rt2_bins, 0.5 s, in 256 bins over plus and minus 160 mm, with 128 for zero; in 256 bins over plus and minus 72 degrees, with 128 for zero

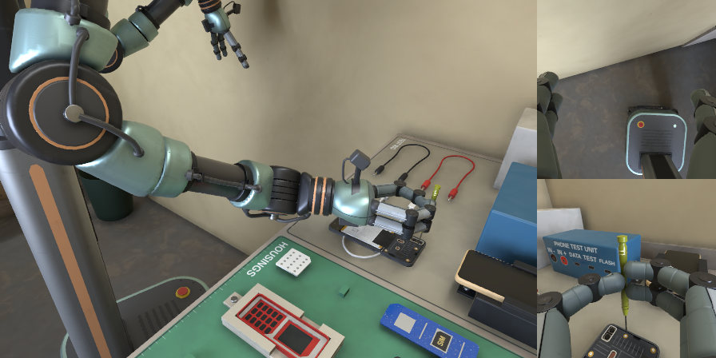R 367 -511 89, 72 -69 -1, -69 -72 2, 0, tips 0 -10 130, 12 6 131, -12 6 131. L 439 242 161, 37 0 -93, 0 -100 0, 126, tips 0 75 145, 12 -74 147, -12 -74 147. Base. Camera -75 -741 398, 47 72 -51, 84 -55 0

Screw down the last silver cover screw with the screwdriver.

0 131 130 128 128 128 197 255 128 128 128 128 128 128 128 128 128 128 127 128 128 128 128 0 128 128 128 128 128 128 128 128 128 128 128 128
